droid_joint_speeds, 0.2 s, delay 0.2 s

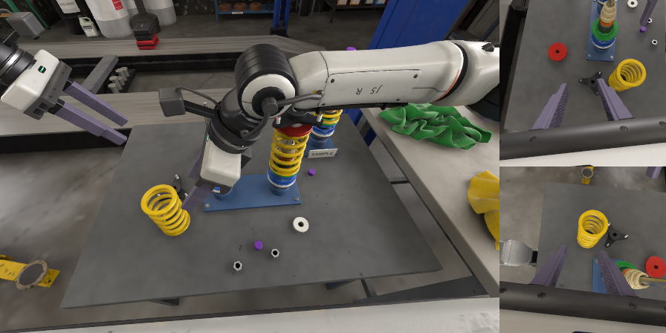R joints 93 21 -90 114 -90 60 7, 361 96 942, 3 50 -86, 100 -6 0, 60. L joints 75 60 -58 89 -76 88 -46, 513 273 974, 12 -47 -87, -97 -25 1, 56. Torso joints 322. Base. Head -3 52. Camera 145 -4 1284, 61 -4 -79, -6 -100 0

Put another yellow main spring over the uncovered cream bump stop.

[-0.19, -0.46, -0.12, -0.50, -0.47, -0.15, 0.40, 0.53, 0.00, 0.01, 0.00, 0.00, 0.00, 0.00, -0.01, 0.56, 0.000, 0.000, 0.000, 0.00, 0.00, 0.00]
